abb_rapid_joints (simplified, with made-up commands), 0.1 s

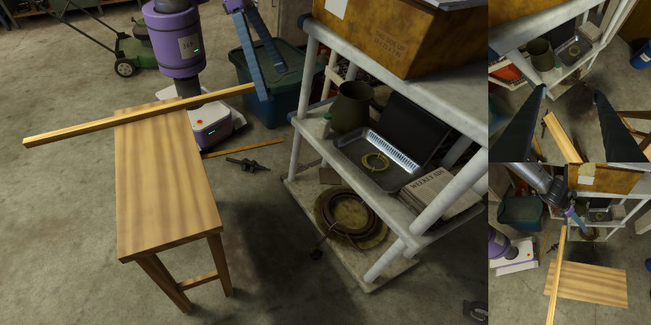R joints 13 34 103 39 28 -74, 853 -72 816, 38 21 -90, 48 -88 0, 169. Torso joints 10. Camera 1433 -681 1351, -52 40 -76, 65 76 -4
MoveAbsJ [13.4,34.4,103.0,38.6,28.1,-74.2], v10, fine, tool0;
g_MoveTo 168.7;
Set_torso [10.2];

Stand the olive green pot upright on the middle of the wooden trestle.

MoveAbsJ [14.5,37.9,102.2,56.3,29.1,-96.4], v800, fine, tool0;
g_MoveTo 165.7;
